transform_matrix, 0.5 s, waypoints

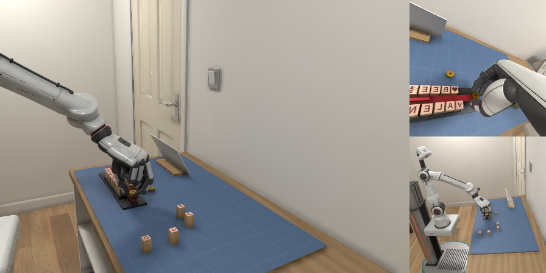R 525 23 63, 0 1 -100, 90 -43 0, 17, tips 21 47 176, 34 84 178, 8 86 178, -15 61 79, -31 60 72. Base. Camera 344 -891 489, 41 87 -26, 91 -42 3
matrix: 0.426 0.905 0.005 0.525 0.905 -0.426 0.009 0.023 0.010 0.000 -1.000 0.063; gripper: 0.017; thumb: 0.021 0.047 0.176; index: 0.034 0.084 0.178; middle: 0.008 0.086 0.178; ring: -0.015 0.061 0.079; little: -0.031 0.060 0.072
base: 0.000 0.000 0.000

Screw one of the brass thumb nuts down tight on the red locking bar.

matrix: 0.968 0.252 0.007 0.527 0.252 -0.968 -0.002 0.023 0.006 0.004 -1.000 0.062; gripper: 0.002; thumb: 0.022 0.059 0.173; index: 0.033 0.077 0.176; middle: 0.008 0.078 0.175; ring: -0.015 0.062 0.079; little: -0.030 0.059 0.072
